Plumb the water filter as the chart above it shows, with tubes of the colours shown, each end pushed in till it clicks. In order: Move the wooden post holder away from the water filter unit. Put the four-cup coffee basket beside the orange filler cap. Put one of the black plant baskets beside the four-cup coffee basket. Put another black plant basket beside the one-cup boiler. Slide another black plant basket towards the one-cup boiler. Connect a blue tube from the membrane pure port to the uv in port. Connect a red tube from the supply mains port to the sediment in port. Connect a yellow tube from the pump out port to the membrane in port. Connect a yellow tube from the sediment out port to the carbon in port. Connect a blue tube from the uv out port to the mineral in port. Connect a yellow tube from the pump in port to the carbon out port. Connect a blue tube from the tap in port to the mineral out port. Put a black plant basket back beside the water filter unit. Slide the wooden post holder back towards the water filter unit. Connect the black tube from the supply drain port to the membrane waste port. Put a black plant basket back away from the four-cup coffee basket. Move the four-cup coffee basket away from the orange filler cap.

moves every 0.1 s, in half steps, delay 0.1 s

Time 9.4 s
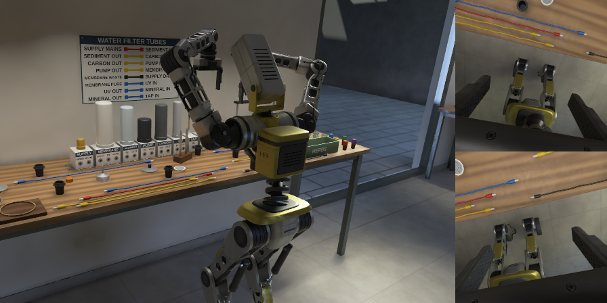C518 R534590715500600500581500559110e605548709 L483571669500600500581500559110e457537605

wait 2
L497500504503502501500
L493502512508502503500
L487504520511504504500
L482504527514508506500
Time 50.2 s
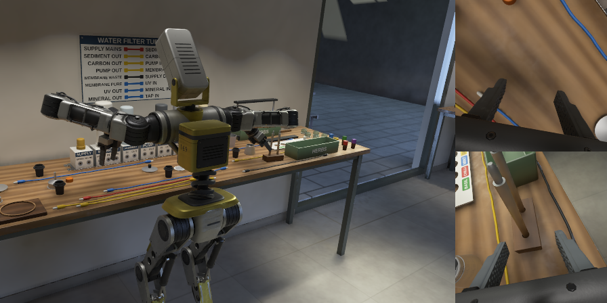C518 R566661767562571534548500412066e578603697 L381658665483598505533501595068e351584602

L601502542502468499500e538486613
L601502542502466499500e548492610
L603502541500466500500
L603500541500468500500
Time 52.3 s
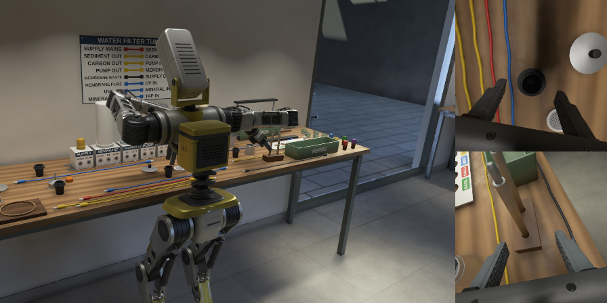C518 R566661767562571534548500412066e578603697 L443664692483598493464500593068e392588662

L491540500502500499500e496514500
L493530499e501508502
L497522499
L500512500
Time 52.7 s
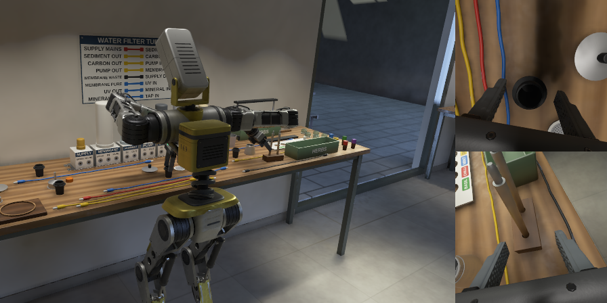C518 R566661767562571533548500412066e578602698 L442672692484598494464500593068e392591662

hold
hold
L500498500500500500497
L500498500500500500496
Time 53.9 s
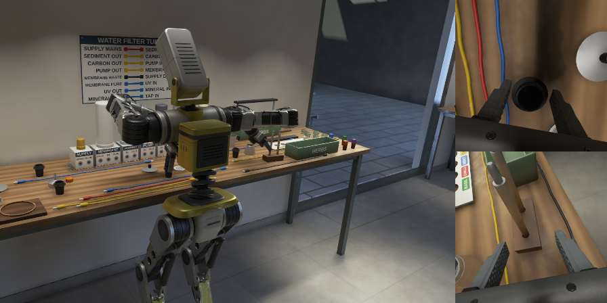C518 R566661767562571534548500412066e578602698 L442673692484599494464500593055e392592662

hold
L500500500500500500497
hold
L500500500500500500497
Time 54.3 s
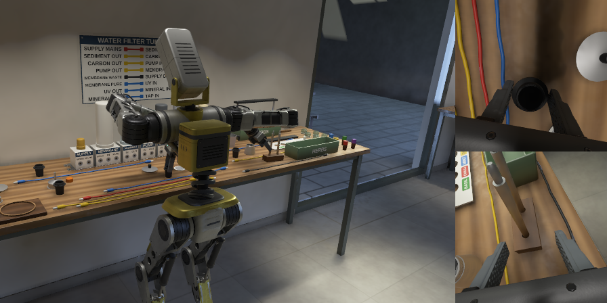C518 R566661767562571534548500412066e578602698 L442673692484599494464500593049e392592662

hold
L500500500500500500497
hold
hold
L500500500500500500496
L500500500500500500508
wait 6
L499488498
L499474498
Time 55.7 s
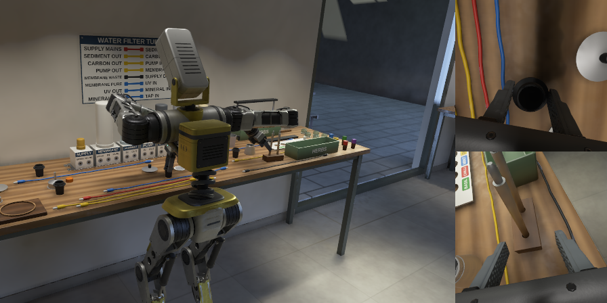C518 R566661767562571533548500412066e578602698 L442673692484598494464500593046e392592662

L500460500
L500450500
L500444500
L500446500
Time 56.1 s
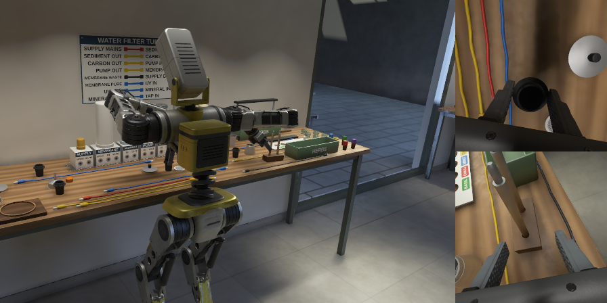C518 R566661767562571533548500412066e578602698 L442663692484599494464500593046e391587661

L494450496
L483454493
L462470481
L441486471
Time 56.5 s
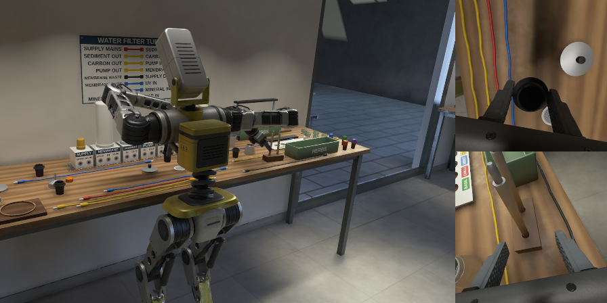C518 R566661767562571533548500412066e578602698 L439652690484599494464499593046e388581659

L429496464
L423500462498500501500
L422500463
L422500463
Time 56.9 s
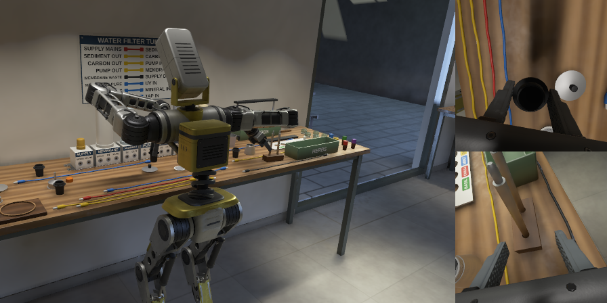C518 R566661767562571534548500412066e578602698 L423651682484599494464500593046e375579648

L422500460
L422500460
L423500462e455498426
L423500462e460498424
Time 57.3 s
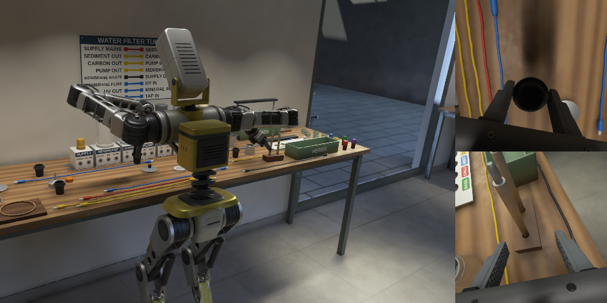C518 R566661767562571534548500412066e578602698 L406651674484599494465500593046e363580633

L422500463e463502420
L422500463
L423500462
L423500462
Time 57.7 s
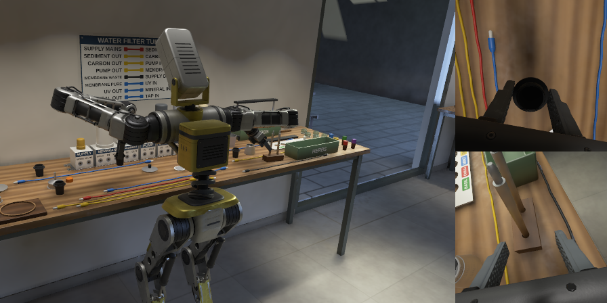C518 R566661767562571534548500412066e578602698 L389651665484599494465500594046e355580616

L422500460
L422500460
L423500462
L422500463e500512433
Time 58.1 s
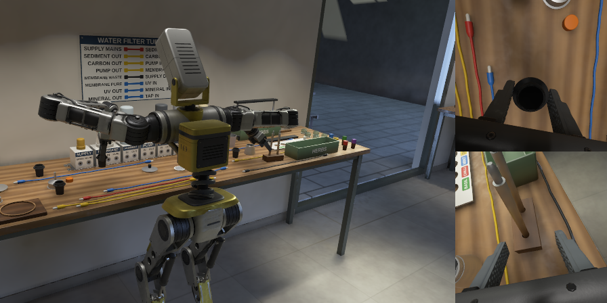C518 R566661767562571534548500412066e578602698 L372651656484599494465500594046e351584597

L423500462e504510436
L423500462
L429502464
L438510468
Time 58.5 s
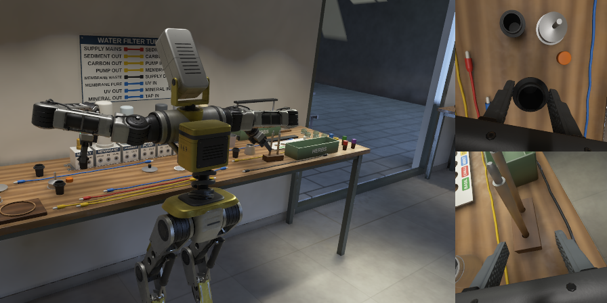C518 R566661767562571534548500412066e578602698 L355652648484599494465500593046e352587582

L456526479
L478542491
L492552497
L500554500500500500500
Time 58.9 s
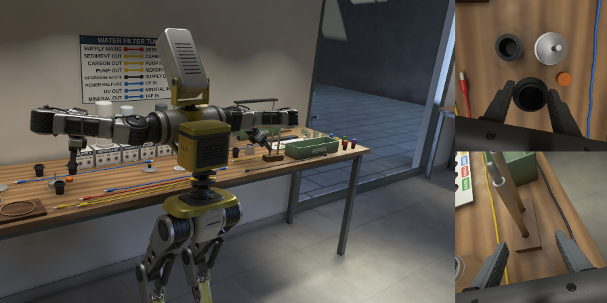C518 R566661767562571534548500412066e578602698 L347658644484598494464500593046e352591576

L502552499
L500548500
L500538500
L500526500e498500510
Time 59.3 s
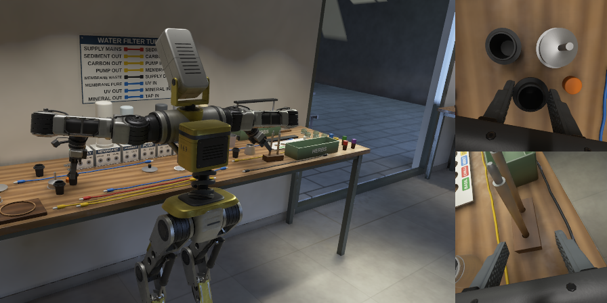C518 R566661767562571534548500412066e578602698 L347670644484598493465501593046e352594578

L500514500
L501508502500500500514
hold
hold
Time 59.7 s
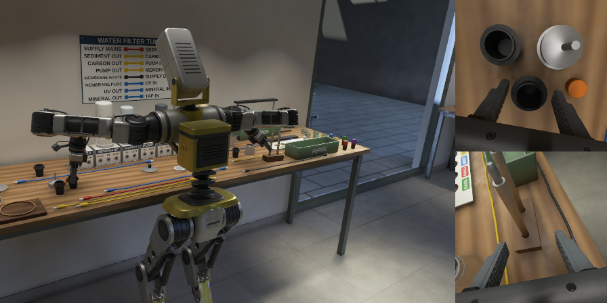C518 R566661767562571533548500412066e578602698 L347673644484598493464500593060e351594580

hold
hold
L500500500
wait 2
R487500502500498500503 L502496499
R470498503498492501500 L502488499
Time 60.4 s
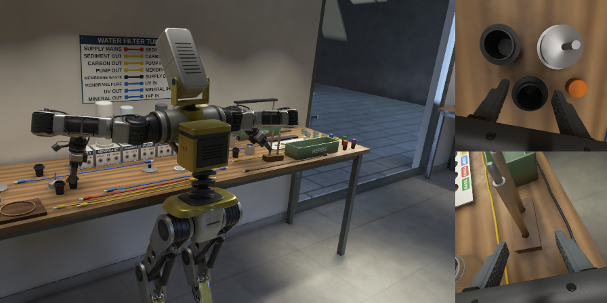C518 R565661768562571534548500412069e578602698 L347673644484598493464501593060e351594580

R445494507497486504500 L503476501
R426490512498480505500 L505468502
R409488518496474506500 L505464502
R401484522494472505500 L504462500502500499500
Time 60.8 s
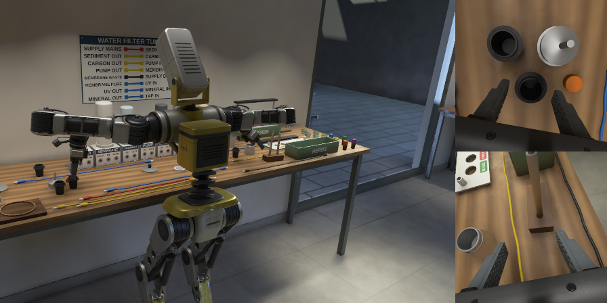C518 R552660770555573540559500419069e576601702 L348667644484598493464500593060e352593579

R397484522494470505500 L506466495
R398488519495470507500 L508472489
R397494513495472507500 L508480489
R394500506494472505500 L506488490
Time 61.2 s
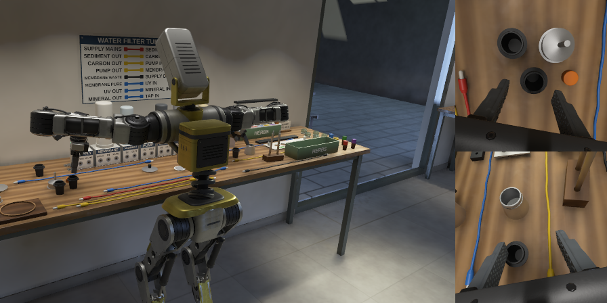C518 R529657774542578547575500434069e569600711 L349660643484599494465500593060e352592575

R392504502494470505500
R395504500494470505500
R396504498493472504500
R394506497493472504500
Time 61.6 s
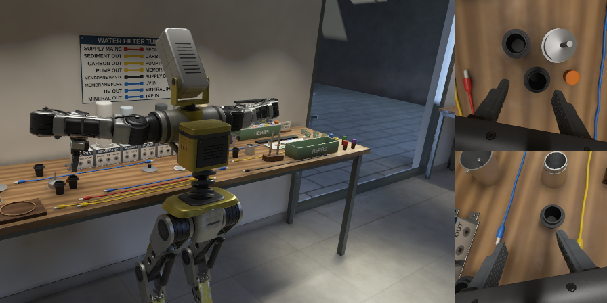C518 R506658774528581551588500452069e558598721 L350659642484599494464500593060e353592574

R394504497493470504500e440490536
R396502498491470504500e438486533
R404500500493474504500
R414498502495478503500
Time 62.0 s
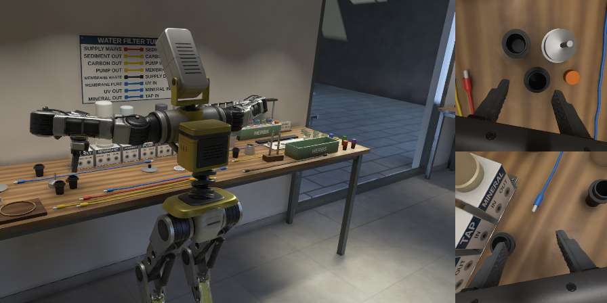C518 R482658773515585551596499473069e545596730 L350659642484599494464500593060e353592574

R438498501495482503500
R463498502496488502500
R483498502
hold
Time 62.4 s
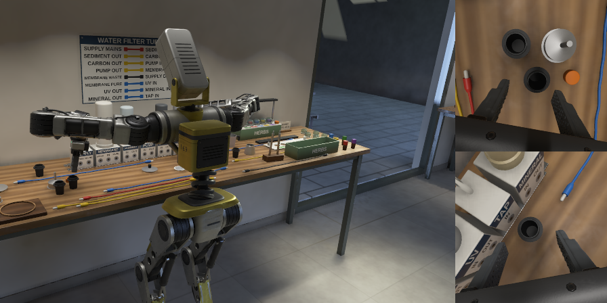C518 R470658774508587549599500484069e536596733 L350659642484599494464500593060e353592574

hold
hold
R503510505
R503520512
R506534517
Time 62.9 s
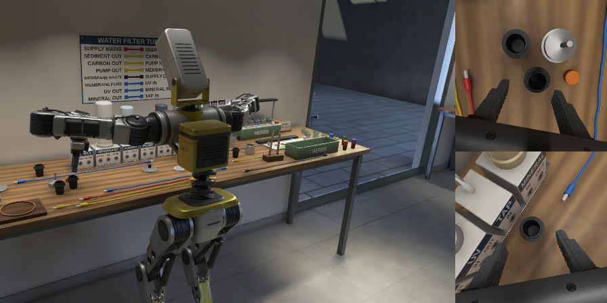C518 R470659774508587549599500484069e535596733 L350659642484599494464500593060e353592574

R506546522500498500500
R505546524
R504540522
R504532518
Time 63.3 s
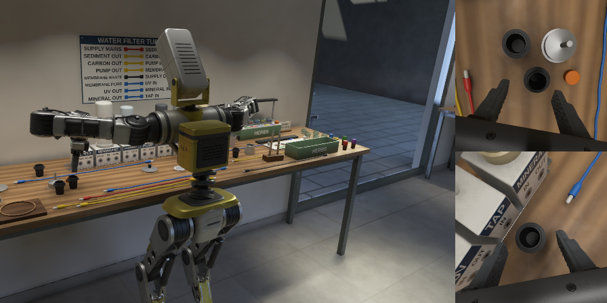C518 R472667779508587549599500484069e534599734 L350659642484599494464500593060e353592574

R502522513
R501512506
hold
hold
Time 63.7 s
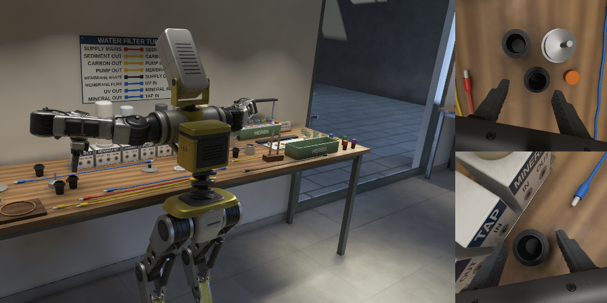C518 R472673781508587549599500485069e533601734 L350659642484599494464500593060e353592574

R500498500500500500497
R500498500500500500496
R500500500
R500500500500500500497
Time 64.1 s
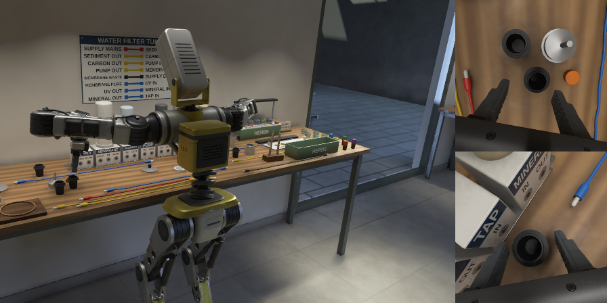C518 R472673782508587549599500485065e533601734 L350659642484599494464500593060e353592574

hold
R500500500500500500497
hold
R500500500500500500497
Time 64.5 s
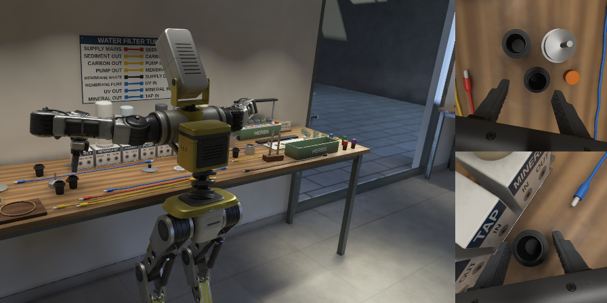C518 R472673782508587549599500485059e533601734 L350659642484599494464500593060e353592574

hold
R500500500500500500497
hold
R500500500500500500497
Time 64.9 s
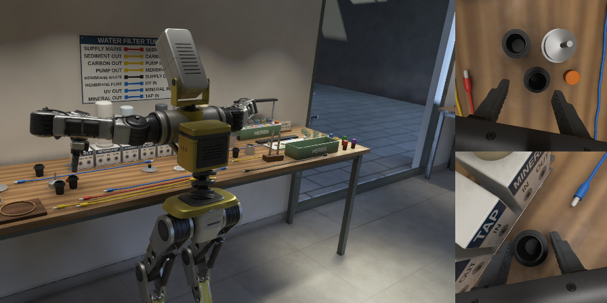C518 R472673782508587550599500485053e533601734 L350659642484599494464500593060e353592574

hold
R500500500500500500497
hold
R500500500500500500497
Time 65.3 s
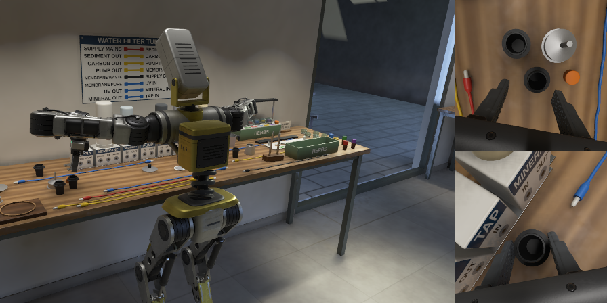C518 R472673782508587550599500485047e533601734 L350659642484599494464500593060e353592574

hold
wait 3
R500488500
R497472499500502500500
R497458499
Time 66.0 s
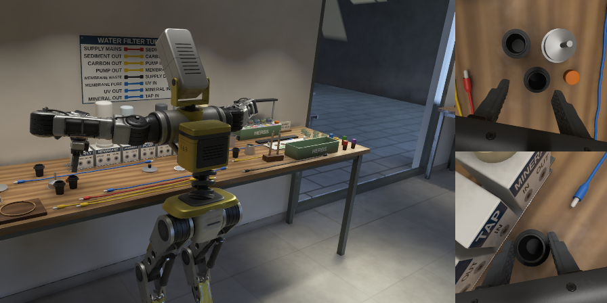C518 R472671782508587550599500484046e533601734 L350659642484599494464500593060e353592574

R500450500
R500446500
R503448501
R516456505
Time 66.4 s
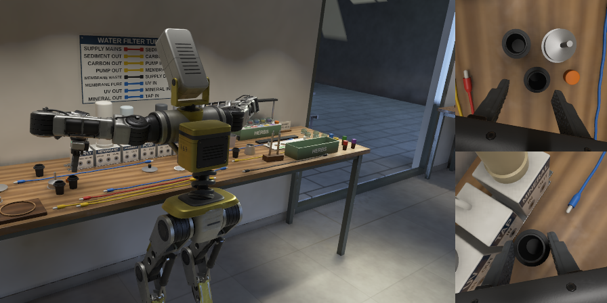C518 R472660781508587550599500484046e535597734 L350659642484599494464500593060e353592574

R535464512
R556480519
R572494525
R580500527e554500474
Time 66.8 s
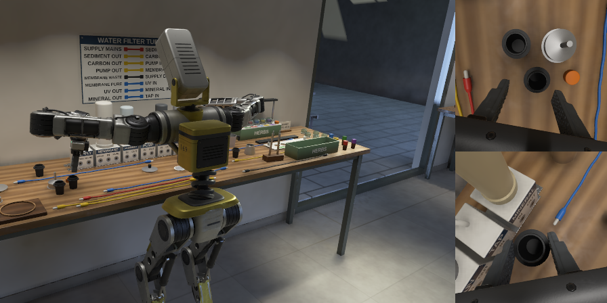C518 R481653785508587549599500484046e542595731 L350659642484599494464500593060e353592574

R583500528e551502473
R582500526e548502470
R582502526
R580500527
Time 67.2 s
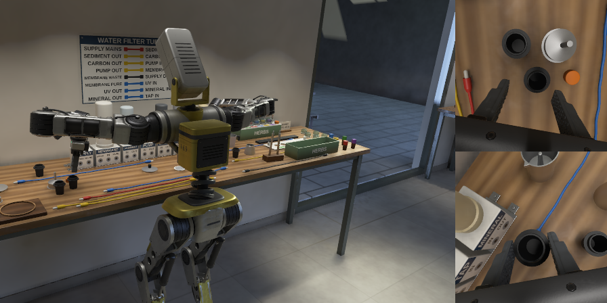C518 R497654790508587549599500484046e553596725 L350659642484599494464500593060e353592574

R581500529
R582500526
R582500526
R580498527
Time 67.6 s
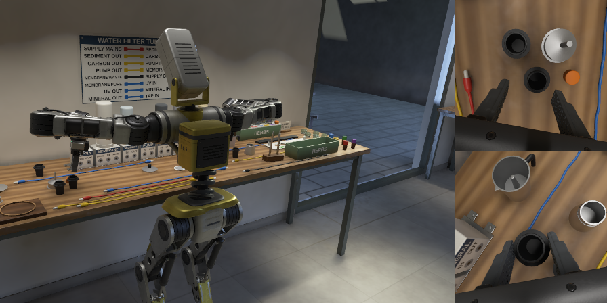C518 R515654796508587549599500484046e562598718 L350659642484599494464500593060e353592574

R580500527
R580500527
R582500526
R582500526
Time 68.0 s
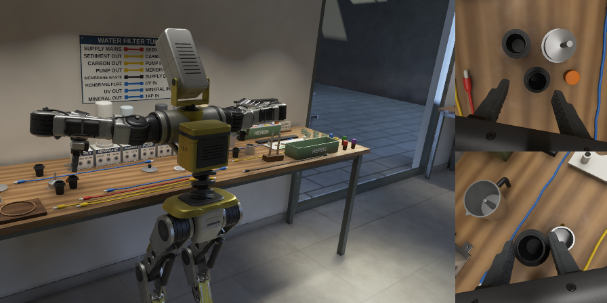C518 R536653803508587549599500484046e566599714 L350659642484599494464500593060e353592574

R582500526
R580498527
R576502527
R559516520
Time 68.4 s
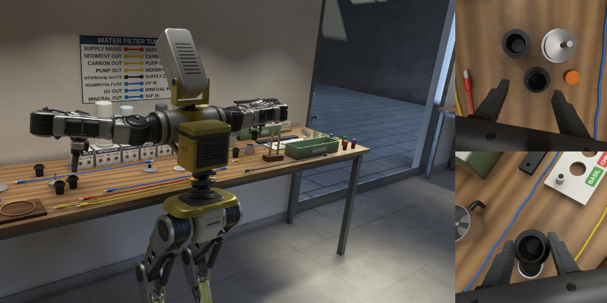C518 R554653809508587549599500484046e568599712 L350659642484599494464500593060e353592574

R540530514
R519544506
R505550502
R502552499
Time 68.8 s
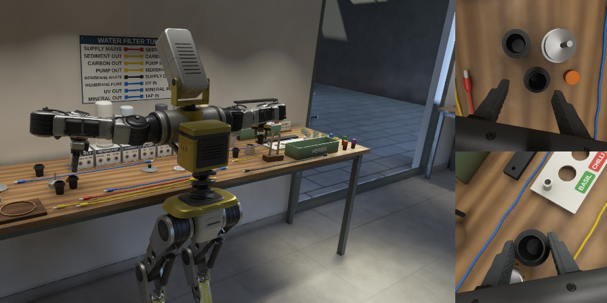C518 R561660812508587549599500484046e566600714 L350659642484599494464500593060e353592574

R500550500
R497538499
R499524498
R500514500
